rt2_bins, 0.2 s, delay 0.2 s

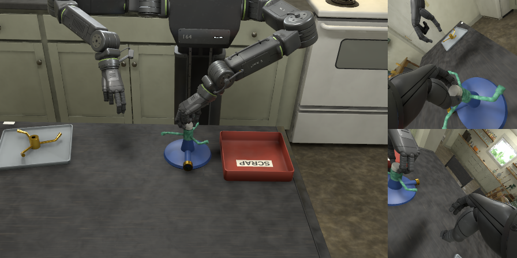R 482 -280 939, 0 0 -100, 95 31 0, 46, tips 13 10 104, 20 68 105, 5 69 105, -8 34 55, -17 33 50. L 485 -59 875, 1 2 -100, -20 98 1, 21, tips 13 -23 104, 20 -56 105, 5 -56 105, -8 -34 51, -17 -33 46. Base. Camera 1593 -93 1608, -83 4 -56, 2 100 4

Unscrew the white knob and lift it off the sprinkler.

0 128 128 128 128 128 128 110 128 128 128 128 128 128 128 128 128 128 128 128 128 128 128 129 128 129 128 127 205 240 128 128 128 128 128 128 128 128 128 128 128 127 128 128 127 128 128 128
